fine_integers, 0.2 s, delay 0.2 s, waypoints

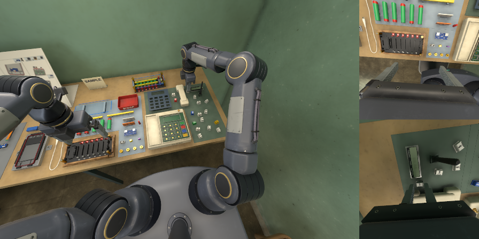R 615 -183 37, 0 -1 -100, -100 0 0, 26. L 301 265 178, 0 0 -100, 0 -100 0, 110. Base. Head -12 57. Camera 41 -14 606, 53 -11 -84, -20 -98 0
61499,-18299,3661,22145,-22232,62,2630,30057,26525,17793,-31409,0,35,11000,0,0,0,-2027,9989

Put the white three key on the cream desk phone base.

61407,-18373,2943,22146,-22235,59,2630,30033,26554,17845,-31401,5,19,11000,13,-50,-3,-2029,9989
